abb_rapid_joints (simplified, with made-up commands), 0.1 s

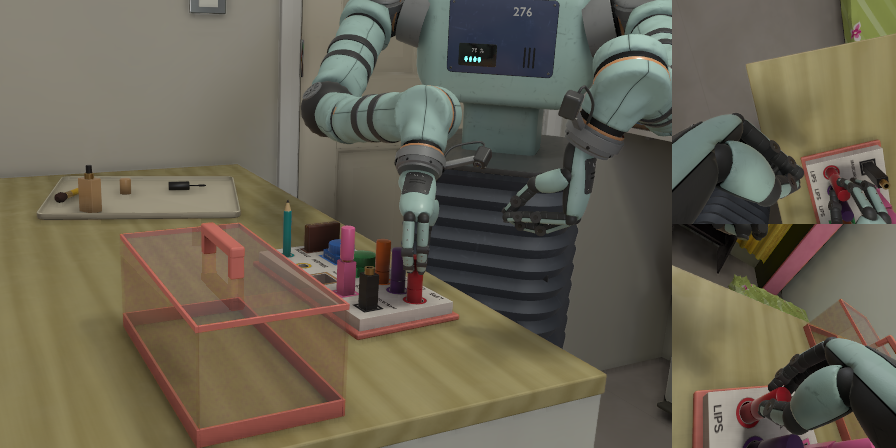R joints 60 13 -43 71 45 -89 76, 604 2 875, 1 2 -100, 100 7 1, 11, tips 16 27 104, 19 49 105, 5 52 104. L joints 68 22 -15 48 102 -124 147, 622 117 956, -10 -88 -47, -4 -47 88, 0, tips 10 -34 103, 18 -38 104, 3 -42 105. Torso joints 262. Base. Camera 1553 234 1195, -91 -33 -27, -35 94 4
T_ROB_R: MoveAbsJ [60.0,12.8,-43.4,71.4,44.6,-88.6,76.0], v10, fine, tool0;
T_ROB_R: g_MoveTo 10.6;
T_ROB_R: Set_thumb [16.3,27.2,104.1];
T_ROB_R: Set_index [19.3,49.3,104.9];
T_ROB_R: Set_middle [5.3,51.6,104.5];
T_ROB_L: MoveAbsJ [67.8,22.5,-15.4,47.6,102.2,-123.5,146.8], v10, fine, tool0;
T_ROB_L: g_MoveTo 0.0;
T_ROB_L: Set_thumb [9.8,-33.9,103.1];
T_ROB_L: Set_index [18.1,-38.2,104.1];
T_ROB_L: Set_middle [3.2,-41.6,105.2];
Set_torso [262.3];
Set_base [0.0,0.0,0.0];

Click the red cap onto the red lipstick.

T_ROB_R: MoveAbsJ [60.2,12.8,-42.9,72.5,45.2,-90.2,76.5], v50, fine, tool0;
T_ROB_R: g_MoveTo 0.3;
T_ROB_R: Set_thumb [14.3,38.2,101.1];
T_ROB_R: Set_index [18.3,44.3,103.9];
T_ROB_R: Set_middle [5.3,47.6,103.5];
T_ROB_L: MoveAbsJ [67.4,22.7,-15.4,48.6,102.6,-123.9,147.5], v40, fine, tool0;
T_ROB_L: Set_thumb [10.9,-35.9,102.5];
T_ROB_L: Set_index [18.9,-40.5,104.2];
T_ROB_L: Set_middle [3.4,-40.8,104.4];
Set_base [0.2,0.0,0.0];
